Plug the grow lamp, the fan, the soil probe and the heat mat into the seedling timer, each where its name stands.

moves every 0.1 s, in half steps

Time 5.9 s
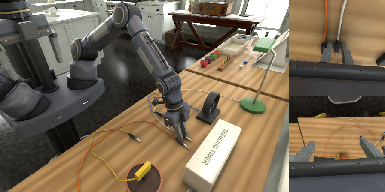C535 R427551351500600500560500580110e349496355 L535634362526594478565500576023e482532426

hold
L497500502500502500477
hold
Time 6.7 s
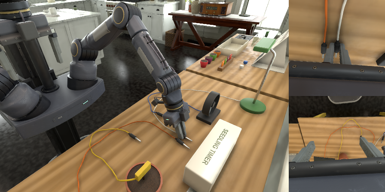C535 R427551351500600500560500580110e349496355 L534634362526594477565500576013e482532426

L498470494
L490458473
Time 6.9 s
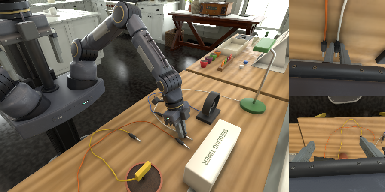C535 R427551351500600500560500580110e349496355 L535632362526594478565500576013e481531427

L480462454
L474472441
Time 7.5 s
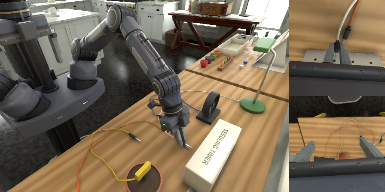C535 R427551351500600500560500580110e349496355 L530626346526594478566500575013e477534418

hold
hold
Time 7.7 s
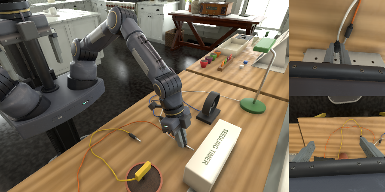C535 R427551351500600500560500580110e349496355 L531626345526594478566500575013e477535417

hold
L507498496
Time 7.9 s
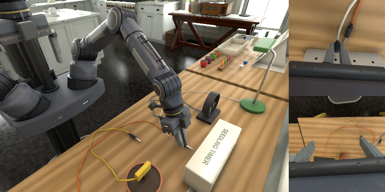C535 R427551351500600500560500580110e349496355 L531626346526594477566500575013e477534417

L512500490
L517500486
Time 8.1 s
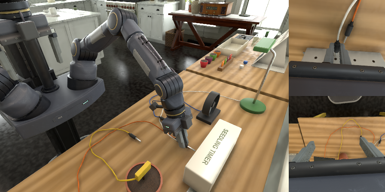C535 R427551351500600500560500580110e349496355 L532626344526594478566500575013e478536417

L517498486
L518498484499500498500
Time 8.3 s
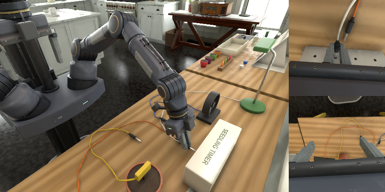C535 R427551351500600500560500580110e349496355 L534626343525594478566500575013e479539415

L521498481
L523498480
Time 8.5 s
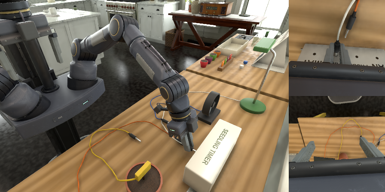C535 R427551351500600500560500580110e349496355 L536626341526594478566500575013e479541414

L526498478
L526498478
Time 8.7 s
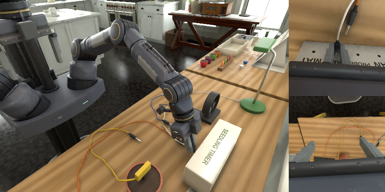C535 R427551351500600500560500580110e349496355 L538626339525594478566500575013e480545412

L528498477
L521498484
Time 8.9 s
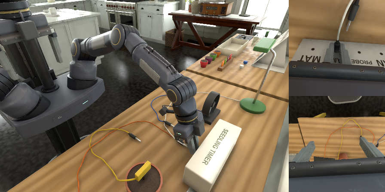C535 R427551351500600500560500580110e349496355 L540626338524595479566500575013e480549410

L517498486
hold
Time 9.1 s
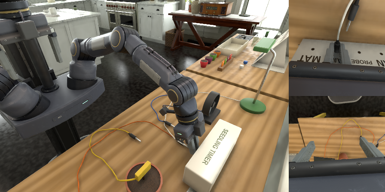C535 R426550351500600500560500580110e349496355 L540626338524595479566500575013e480550410

hold
L519498485
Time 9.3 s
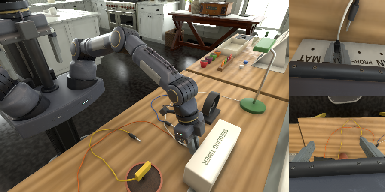C535 R427550351500600500560500580110e349496355 L540626338524595479566500575013e480550410

L522498483
hold
